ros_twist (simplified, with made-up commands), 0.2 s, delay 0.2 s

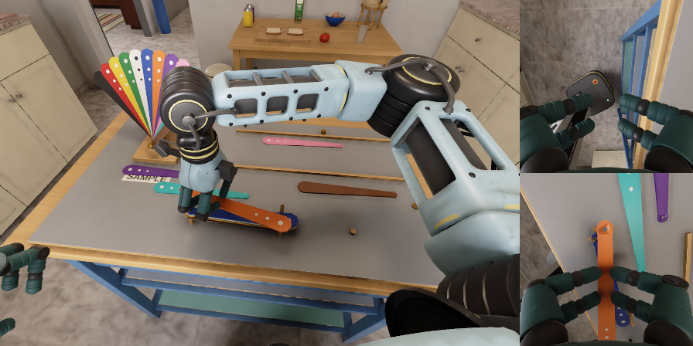R 412 -57 78, 1 0 -100, 70 -72 1, 9, tips 19 -13 109, 19 12 109, -19 13 109, -19 -15 109. L 340 244 88, 0 0 -100, 85 -53 0, 28, tips 19 22 109, 19 -22 109, -19 -22 109, -19 22 109. Head -24 48. Camera 126 -31 459, 61 -28 -74, -41 -91 0

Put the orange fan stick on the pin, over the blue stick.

right_twist: {linear: {x: 0.000, y: -0.001, z: -0.028}, angular: {x: 0.05, y: 0.03, z: 0.07}}
right_gripper: {position: 0.000}
right_thumb: {thumb_x: 0.000, thumb_y: 0.000, thumb_z: 0.000}
right_index: {index_x: 0.000, index_y: 0.000, index_z: 0.000}
right_middle: {middle_x: 0.000, middle_y: 0.000, middle_z: 0.000}
right_ring: {ring_x: 0.000, ring_y: 0.000, ring_z: 0.000}
left_twist: {linear: {x: 0.000, y: 0.000, z: 0.000}, angular: {x: 0.00, y: 0.00, z: 0.00}}
left_gripper: {position: 0.028}
left_thumb: {thumb_x: 0.000, thumb_y: 0.000, thumb_z: 0.000}
left_index: {index_x: 0.000, index_y: 0.000, index_z: 0.000}
left_middle: {middle_x: 0.000, middle_y: 0.000, middle_z: 0.000}
left_ring: {ring_x: 0.000, ring_y: 0.000, ring_z: 0.000}
head: {pan: 0.00, tilt: 0.00}
